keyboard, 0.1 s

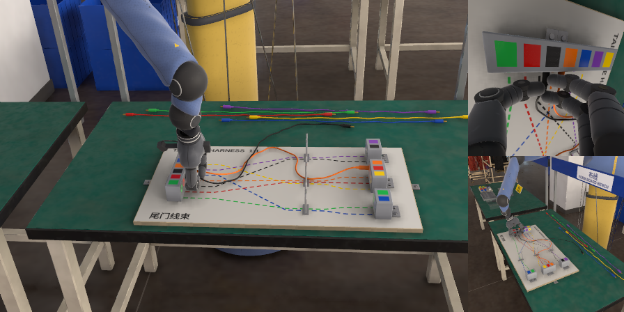R -157 840 1264, -1 93 37, 10 -37 93, 0, tips 0 -13 159, 15 11 161, -15 3 160. Base. Camera 882, -3 52 85, 100 6 0

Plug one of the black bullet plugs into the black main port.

> thumb 0 -12 6 index 0 12 4 middle 0 14 4
